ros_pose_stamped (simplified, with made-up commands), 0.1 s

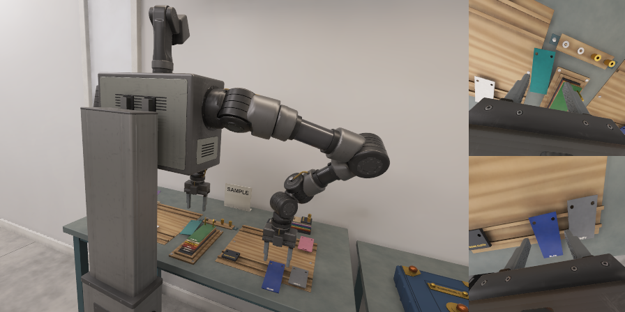R 207 -385 910, 0 0 -100, 10 -99 0, 68. L 340 45 953, 0 0 -100, 19 -98 0, 66. Base. Camera -576 -549 1437, 89 41 -21, 43 -90 7
right_pose: {position: {x: 0.2073, y: -0.3850, z: 0.9096}, orientation: {x: -0.999, y: -0.051, z: 0.000, w: 0.002}}
right_gripper: {position: 0.0681}
left_pose: {position: {x: 0.3405, y: 0.0452, z: 0.9531}, orientation: {x: -0.995, y: -0.095, z: -0.001, w: 0.000}}
left_gripper: {position: 0.0661}
base: {forward: 0.0000, left: 0.0000, turn_left: 0.000}

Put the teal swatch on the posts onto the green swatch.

right_pose: {position: {x: 0.2070, y: -0.3856, z: 0.9094}, orientation: {x: -0.999, y: -0.051, z: 0.000, w: 0.002}}
left_pose: {position: {x: 0.3547, y: 0.0645, z: 0.9161}, orientation: {x: -0.993, y: -0.119, z: 0.000, w: 0.000}}
left_gripper: {position: 0.0667}
base: {forward: 0.0000, left: 0.0000, turn_left: -0.001}
